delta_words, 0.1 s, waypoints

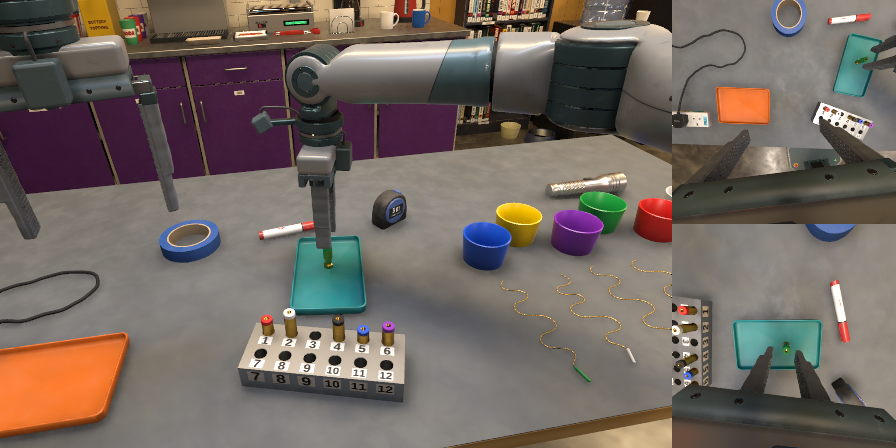R -31 401 609, 0 100 0, 15 0 99, 40. L -257 225 399, 0 100 0, 94 0 34, 128. Camera 481, -2 53 85, 100 4 0

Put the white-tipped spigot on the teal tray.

R left 4 up 25 near 18 tipaway 0 L right 0 tipaway 0
